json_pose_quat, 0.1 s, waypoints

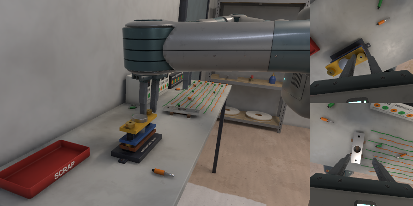R 470 -363 944, 0 0 -100, -6 -100 0, 84. L 571 -11 914, 0 0 -100, -50 -87 0, 41. Base. Camera 381 786 1194, 20 -94 -29, -97 -22 6
{"right": {"position": [0.470, -0.363, 0.944], "rotation": [0.001, 1.000, -0.029, -0.002], "gripper": 0.084}, "left": {"position": [0.571, -0.011, 0.914], "rotation": [0.001, 0.966, -0.259, 0.000], "gripper": 0.041}, "base": [0.000, 0.000, 0.000]}

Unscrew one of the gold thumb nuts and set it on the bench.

{"right": {"position": [0.470, -0.362, 0.944]}, "left": {"position": [0.571, -0.012, 0.914], "rotation": [0.000, 0.770, -0.639, -0.001]}}
